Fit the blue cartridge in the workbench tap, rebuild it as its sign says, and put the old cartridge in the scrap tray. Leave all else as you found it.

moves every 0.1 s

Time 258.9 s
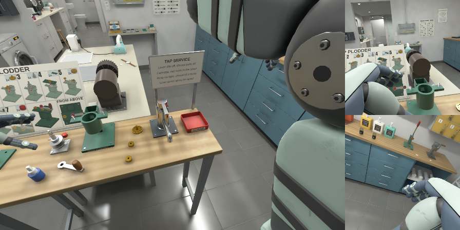C541 R555541349503590543600500492081t513490603i518589604m503590605r489590602e531507265 L410571311556564553551525418081t513510603i518411604m503411605r489410602e383553195 E475541

R502500499 L501499499
R502498499 L501497499
R502493499e499493502 L502492500e500492501
R501486499e500485502 L502484500e500484502
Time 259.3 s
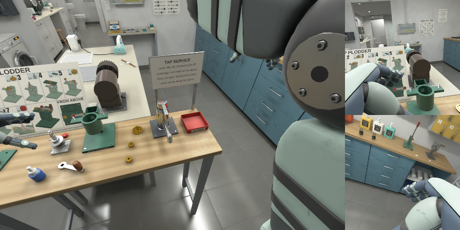C541 R555541349504590543600500492081t513490603i518589604m503590605r489590602e531508265 L410571311556564553551525418081t513510603i518411604m503411605r489410602e383554195 E475541

R501479499e499480502 L502478499e500479501
R502474499e497480502 L502474499e501477501
R502475500e497480503 L501475499e501477501
R502477500e498480502 L501477499e500478501
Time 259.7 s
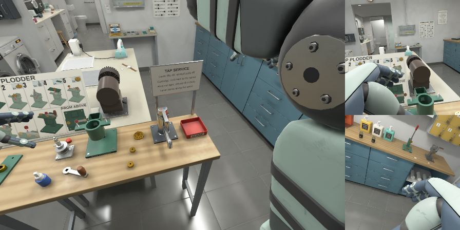C541 R555539349504590543600500492081t513490603i518589604m503590605r489590602e530508265 L409570311556564553551525418081t513510603i518411604m503411605r489410602e383554195 E475541

R501479499e499480501 L501479499e500479501
R501480499e500480501 L502479499e500479501
R502480499e500480502 L502478499e500479501
R502479499e499480502 L502478499e500479502
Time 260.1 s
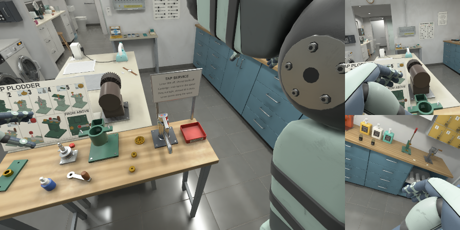C541 R555539349504590543600500492081t513490603i518589604m503590605r489590602e530507265 L410569310556564553551525418081t513510603i518411604m503411605r489410602e383553195 E475541

R502480499e499480501 L501480500e500479502
R502480499e499480502 L501480500e500479501
R502481499e500480502 L502481499e500480501
R501486500e502480501 L502484499e499482501
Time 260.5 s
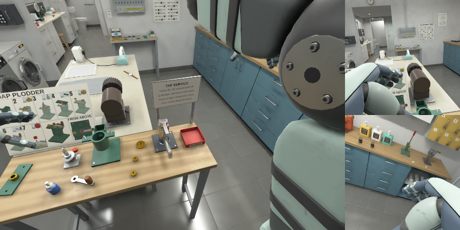C541 R555539349504590543600500492081t513490603i518589604m503590605r489590602e531507265 L410570310556564553551525418081t513510603i518411604m503411605r489410602e383553195 E475541

R501492499e502486501 L502491499e499488501
R502498499
hold
L501499500
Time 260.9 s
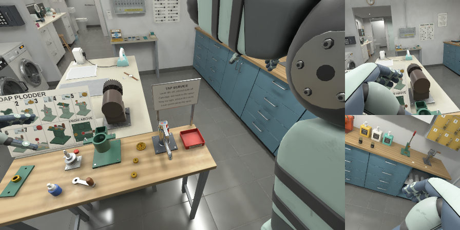C541 R555541349504590543600500492081t513490603i518589604m503590605r489590602e532507265 L410571311556564553551525418081t513510603i518411604m503411605r489410602e383553195 E475541

hold
hold
R502499499 B504500497
B513499491
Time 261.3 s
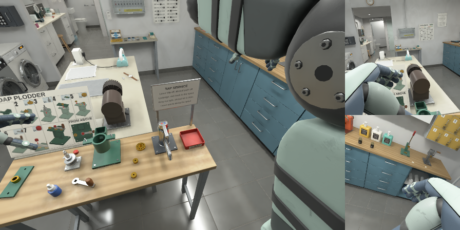C541 R555541349504590544600500492081t513490603i518589604m503590605r489590602e531507266 L409571311556563554551525418081t513510603i518411604m503411605r489410602e383553195 E475541

B525497483
B535496476
B542495472
B544495470
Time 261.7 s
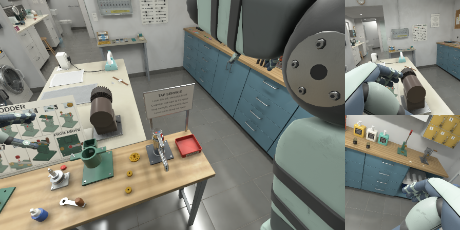C541 R555541349504590543600500492081t513490603i518589604m503590605r489590602e532507264 L410571311556564553551525418081t513510603i518411604m503411605r489410602e384553192 E475541

B541495472
B533496477
B522497484
B510499493
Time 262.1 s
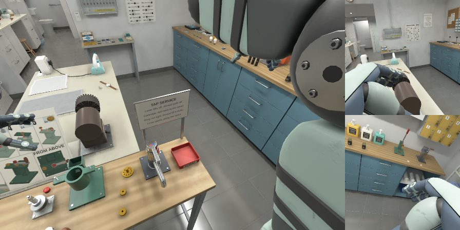C541 R556541348504590543600500492081t513490603i518589604m503590605r489590602e532506261 L410572309556564553551524417081t513510603i518411604m503411605r489410602e384553191 E475541

hold
hold
hold
hold
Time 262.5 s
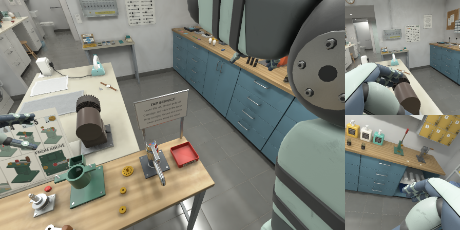C541 R555541349503590544600500492081t513490603i518589604m503590605r489590602e531507266 L410571311556563554551525418081t513510603i518411604m503411605r489410602e383553196 E475541

hold
hold
hold
hold
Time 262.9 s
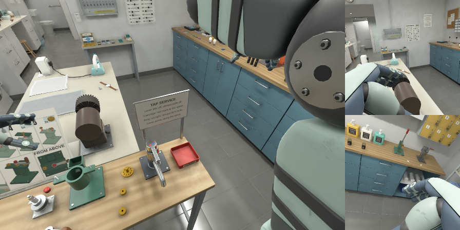C541 R555541349504590543600500492081t513490603i518589604m503590605r489590602e531507264 L410572310556564553551524417081t513510603i518411604m503411605r489410602e383553194 E475541

hold
E501500
L501500501 E514507
E541520
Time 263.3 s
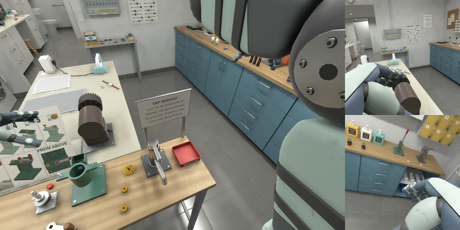C542 R559541347505590543599500489081t513490603i518589604m503590605r489590602e533507264 L412571314557564552548525416081t513510603i518411604m503411605r489410602e382553199 E477542

E571534
E587542
E582539
E556527
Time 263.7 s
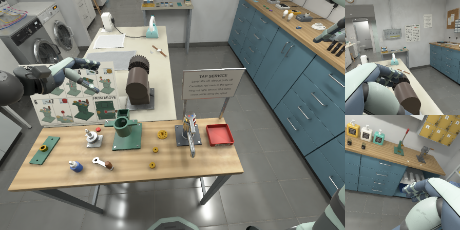C551 R597536323519590539590500456081t513490603i518589604m503590605r489590602e544502253 L448567340571564529517525405081t513510603i518411604m503411605r489410602e381549243 E496551

hold
hold
hold
hold
hold
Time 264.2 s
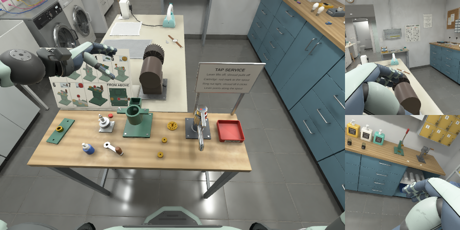C553 R603536317522590538587500450081t513490603i518589604m503590605r489590602e546502251 L455566344573564525511525404081t513510603i518411604m503411605r489410602e382548251 E500553

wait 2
Rr500499500
Ri501500500r500485501
Ri502500500m501500500r501459492
Rm502500500r502448467
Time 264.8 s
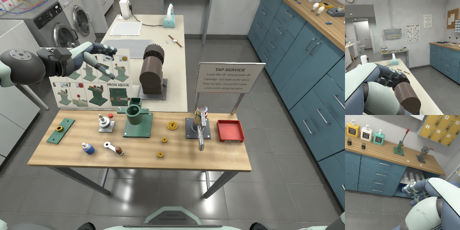C553 R603536317522590538587500450081t513490603i519589604m504590605r490570602e546502251 L455566344573564525511525404081t513510603i518411604m503411605r489410602e382548251 E500553

Rr502464457
Rr502486467
hold
Rr500499494
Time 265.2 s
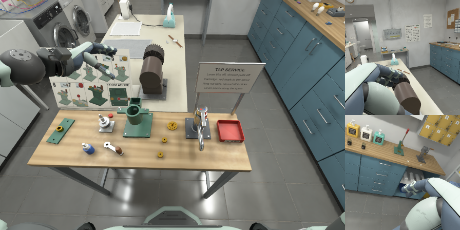C553 R603536317522590538587500450081t513490603i520589604m505590605r492534561e546502251 L455566344573564525511525404081t513510603i518411604m503411605r489410602e382548251 E500553

Rr500500496
Lr500501500
Li501500500r500515501
Li502500500m501500500r500540492
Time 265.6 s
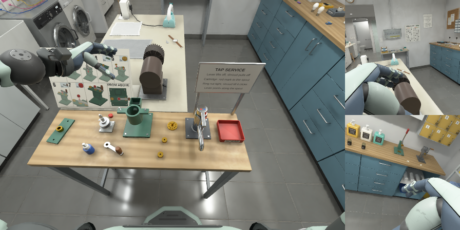C553 R603536317522590538587500450081t513489603i520589604m505590605r492533556e546502251 L455566344573564525511525404081t513510603i518411604m503411605r489414603e382548251 E500553

Lm502500500r502552467
Lr502537454
Lr502514465
hold
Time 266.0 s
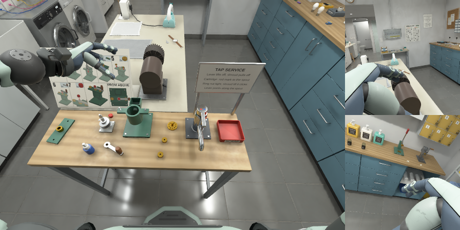C553 R603536317522590538587500450081t513489603i520589604m505590605r492533556e546502251 L455566344573564525511525404081t513510603i520411604m505411605r491466560e382548251 E500553

Lr500500495
R500501499499499500500t500501500i500496501m500499500 Lr500500498
R494506501495493501500t500505501i500493501m500495500
R487512503489486502500t500508501i500490501m500492500e507499501
